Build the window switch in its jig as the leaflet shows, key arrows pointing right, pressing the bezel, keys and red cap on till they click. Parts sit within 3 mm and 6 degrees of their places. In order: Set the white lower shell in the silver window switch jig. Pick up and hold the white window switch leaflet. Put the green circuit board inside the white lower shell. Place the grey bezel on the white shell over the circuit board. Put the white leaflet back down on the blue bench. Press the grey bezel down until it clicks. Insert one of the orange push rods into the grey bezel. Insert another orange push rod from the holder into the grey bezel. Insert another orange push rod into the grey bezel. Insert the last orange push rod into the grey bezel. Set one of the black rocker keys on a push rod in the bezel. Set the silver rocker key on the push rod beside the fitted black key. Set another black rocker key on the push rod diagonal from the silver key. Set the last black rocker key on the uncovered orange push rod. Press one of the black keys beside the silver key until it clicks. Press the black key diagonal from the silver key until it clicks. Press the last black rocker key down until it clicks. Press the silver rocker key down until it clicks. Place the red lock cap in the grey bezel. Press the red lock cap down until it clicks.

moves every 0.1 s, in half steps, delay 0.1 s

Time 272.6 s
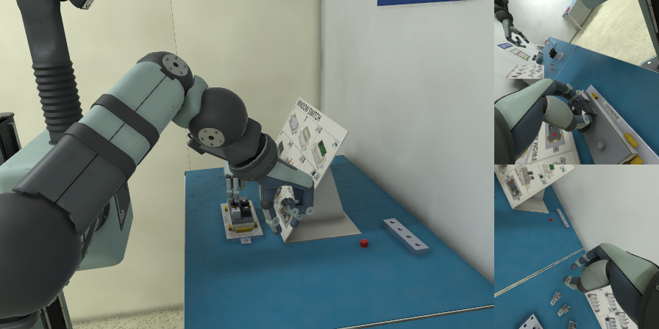C520 R509568378500600500588500547008t512525605i513554605m505536562r492534555e452536315 L485607488501599490490510599024t512481604i520444605m506444605r492464546e428537550

L498510500
L498510502
L498510502
L498506500
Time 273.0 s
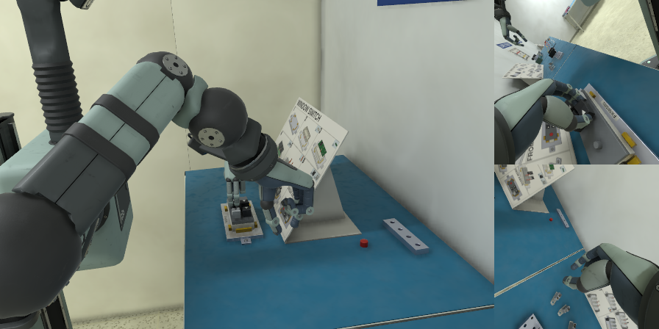C520 R509568378500600500588500547008t512525605i513554605m505536562r492534555e452536315 L485609488501599490490510599024t513481604i520444605m506444605r492464546e429538550

hold
hold
Lt501487497i500503499m499507497
Lt500495499i500501500m500503499
Lt500501500i499500500m501500500
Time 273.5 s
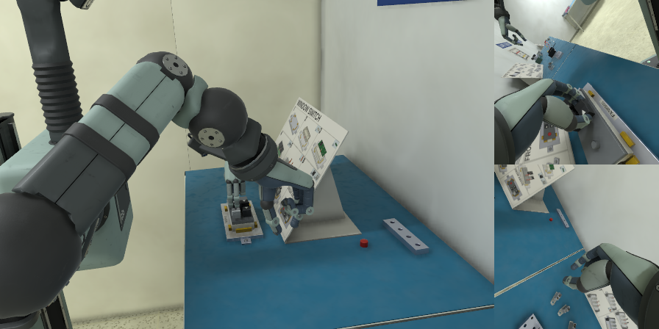C520 R509568378500600500588500547008t512525605i513554605m505536562r492534555e452536315 L485610488501599490490510599025t513481604i520443605m505444605r492464546e429538550

Li500499500m500499500
Lm500499500
Lt500501500i500499500m500499500
Lt500502500i500497500m500497500
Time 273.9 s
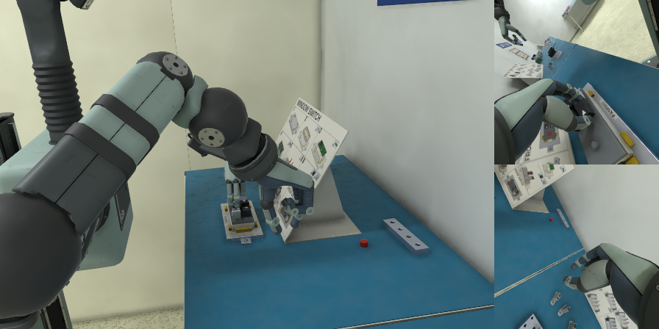C520 R509568378500600500588500547008t512525605i513554605m505536562r492534555e452536315 L485610488501599490490510599028t513483604i520442605m506443605r492464546e429538550

Lt500503500i500497500m500496500
Lm500496500
Lt500500499m500496501
Lt500499500
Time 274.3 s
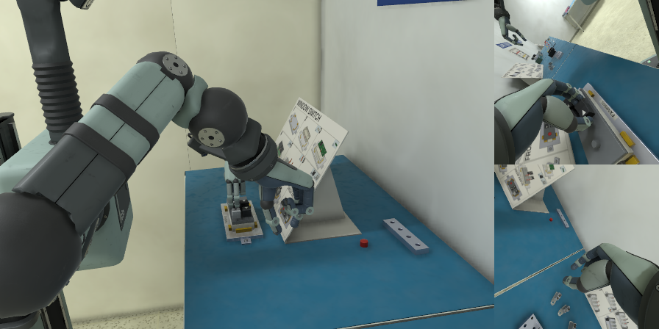C520 R509568378500600500588500547008t512525605i513554605m505536562r492534555e452536315 L485610488501599490490510599033t513486604i520440605m506441604r492464546e429538550

L498486498i500499500m500496501
L498470498
L498462500502500498500i500499500r500501501
L498464504i500499500r500501504
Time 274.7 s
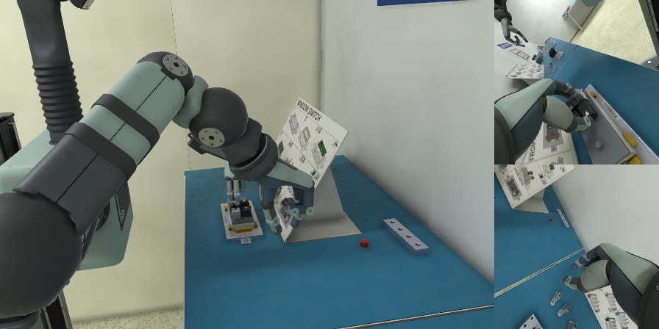C520 R509569378500600500588500547008t512525605i513554605m505536562r492534555e452536315 L485606488501599490490510599034t513485604i520439605m506438605r492464546e428536550

L498476504506498501500
L499490504514494502500i500499500r500501504
L500498502514494502500r500501505
L498500502510496501500
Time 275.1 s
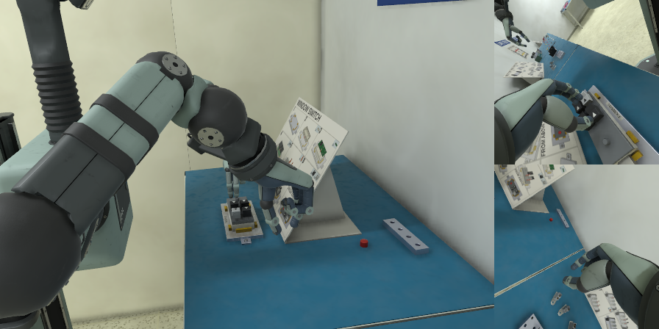C520 R509568378500600500588500547008t512525605i513554605m505536562r492534555e452536315 L485602489501600497487503599035t513485604i520438605m506437605r492465551e427533549

L498502502506498501500t500499500r500501504
hold
hold
hold
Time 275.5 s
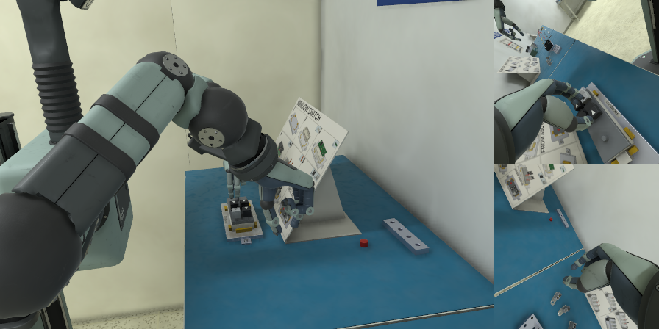C520 R509568378500600500588500547008t512525605i513554605m505536562r492534555e452536315 L485602490501600501486500599034t513484605i520438605m506437605r492466556e428532548

Lt508496500i500493501m499498501
Lt531481496i501479499m500483503r500500510
Lt543463484i502459490m499463500r498485536
Lt536449469i502454480m499450489r495445543
Lt507445462i501467481m498452479r494419520
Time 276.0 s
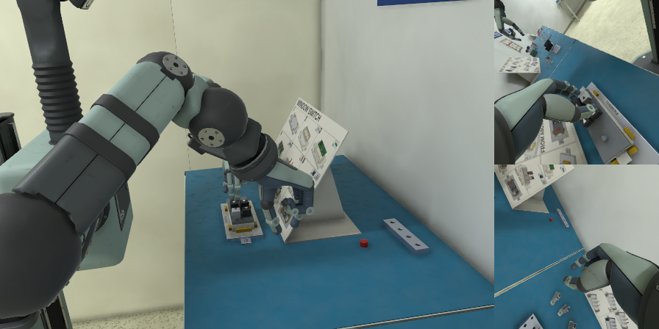C520 R509568378500600500588500547008t512525605i513554605m505536562r492534555e452536315 L485603490501600500486500599039t550461598i522408601m505411608r491463580e428532548

Lt491461471i500482486r496429494
Lt492483487i500494495m499492493
Lt495497498i498505505m500503502
Lt498509507i493526518m499533516r500508506
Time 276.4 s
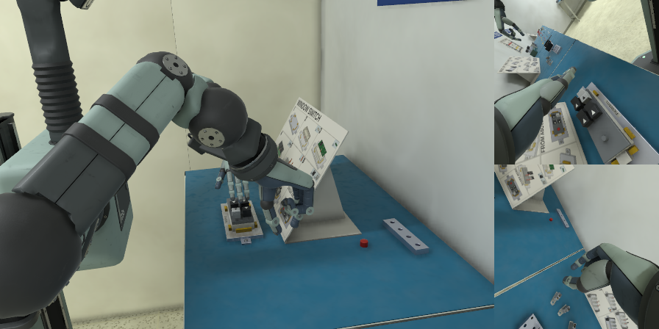C520 R509568378500600500588500547008t512525605i513554605m505536562r492534555e452536315 L485603490501600500486500599024t552416564i522382585m504376591r486383587e428532548

Lt491520511i492553523m500567507r502551513
Lt481531508i495563514m501577478r505579490
Lt472538497i498550504m502555458r506569462
Lt478528494i500526498r504534457
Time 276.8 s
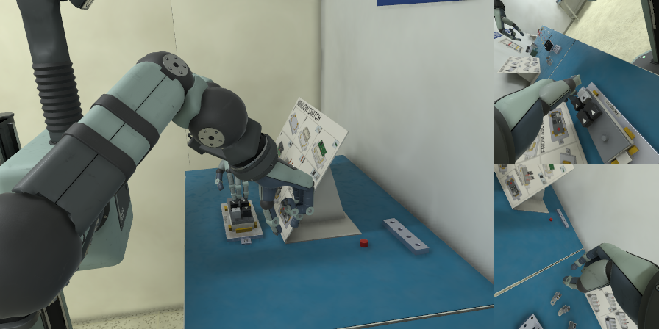C520 R509568378500600500588500547008t512525605i513554605m505536562r492534555e452536315 L485603490501600500486500599000t537438575i514440608m504452589r490449592e428532548

Lt486518495i500509498r501507475
Lt493507497m500501495
Lr500500497
Lt498502499i500504499
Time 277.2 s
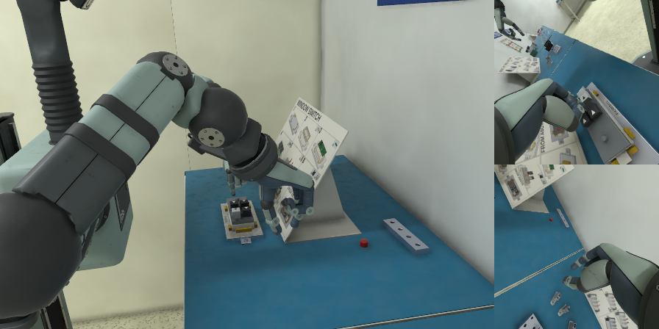C520 R509568378500600500588500547008t512525605i513554605m505536562r492534555e452536315 L485603490501600500486500599000t520461569i514456606m505463563r492466557e428532548

hold
L500508502
L501522506i500501500
L501528506e512514504
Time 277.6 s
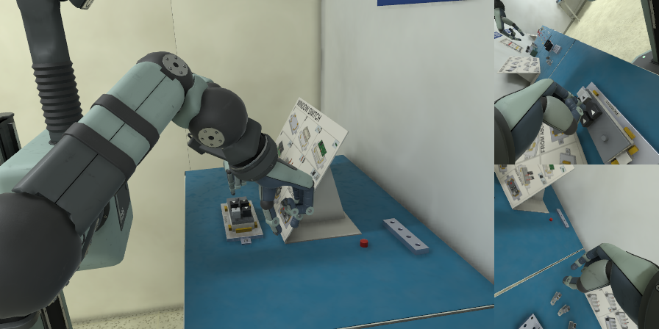C520 R509568378500600500588500547008t512525605i513554605m505536562r492534555e452536315 L486604490501600500486500599000t518463568i514460605m505463562r492466555e429533548

L499526504e512514504
L498524502e510510501
L498520500e508506499
L496516501e508504497
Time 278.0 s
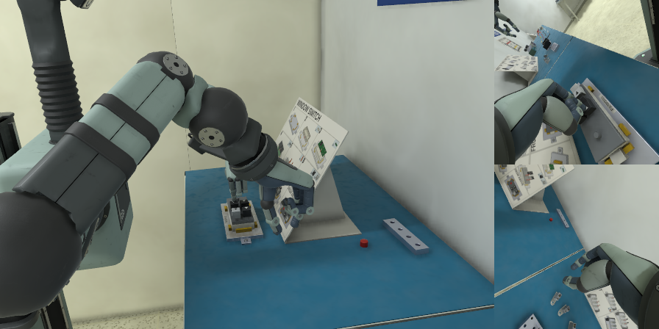C520 R509569378500600500588500547008t512525605i513554605m505536562r492534555e452536315 L486609490501600500486500599000t518463568i515462604m505463562r492466555e430535549

L496514503i500498501e506504501
Le506504499
hold
Li499496501
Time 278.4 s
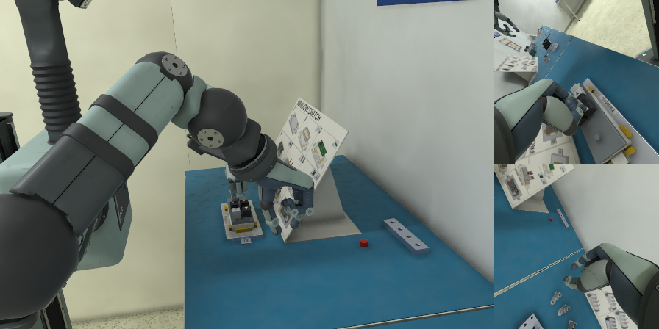C520 R509569378500600500588500547008t512525605i513554605m505536562r492534555e452536315 L486609490501600500486500599000t518463568i515463603m505463562r492466555e430535549

hold
Li499494502
L495502505502498502500i499496502
L497488508
